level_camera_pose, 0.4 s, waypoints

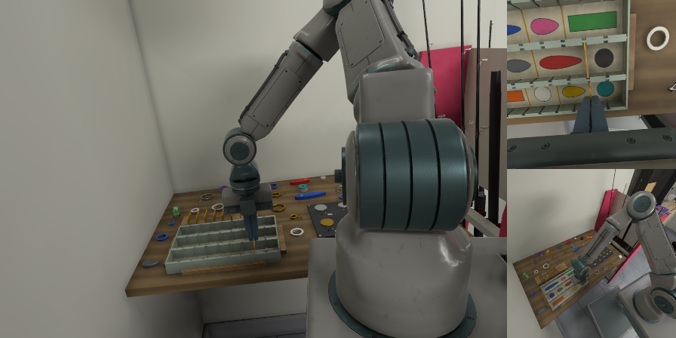R -54 421 672, 0 100 0, 100 0 1, 1. Base. Camera 485, -4 35 93, 99 12 0
R487605418500600500600500501001 B500500500

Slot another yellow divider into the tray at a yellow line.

R486607418500600500600500501000
